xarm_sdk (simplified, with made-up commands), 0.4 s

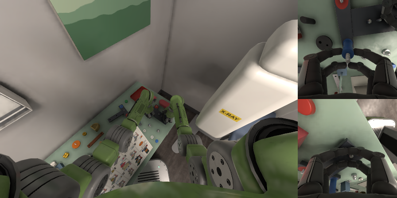R 464 -194 817, -7 22 -97, -100 -6 6, 0, tips 18 -4 127, 18 6 128, -18 6 129, -18 -5 130. L 505 -45 869, 1 0 -100, -81 -58 0, 20, tips 18 18 131, 18 -17 131, -18 -8 128, -18 9 128. Base. Head -7 56. Camera 101 -8 1683, 56 -7 -83, -12 -99 0
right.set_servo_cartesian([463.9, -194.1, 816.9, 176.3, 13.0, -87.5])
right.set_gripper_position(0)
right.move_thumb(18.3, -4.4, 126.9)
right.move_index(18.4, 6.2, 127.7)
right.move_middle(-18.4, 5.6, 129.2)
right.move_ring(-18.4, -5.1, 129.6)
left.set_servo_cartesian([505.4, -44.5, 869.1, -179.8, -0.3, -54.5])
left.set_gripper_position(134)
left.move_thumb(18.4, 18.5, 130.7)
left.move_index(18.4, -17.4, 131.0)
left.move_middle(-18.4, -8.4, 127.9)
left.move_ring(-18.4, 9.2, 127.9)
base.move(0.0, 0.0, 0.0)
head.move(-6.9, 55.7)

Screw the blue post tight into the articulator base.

right.set_servo_cartesian([458.6, -193.6, 806.3, 175.5, 14.0, -87.7])
right.move_thumb(18.3, 1.4, 125.3)
right.move_index(18.4, -5.8, 122.9)
right.move_middle(-18.4, -5.9, 122.3)
right.move_ring(-18.4, 6.5, 122.6)
left.set_servo_cartesian([511.1, -42.1, 867.7, -179.7, -0.2, -72.0])
left.set_gripper_position(35)
left.move_thumb(18.4, 13.6, 128.3)
left.move_index(18.4, -9.1, 127.3)
left.move_middle(-18.4, -8.9, 127.1)
left.move_ring(-18.4, 9.9, 127.5)
base.move(0.0, 0.1, 0.0)
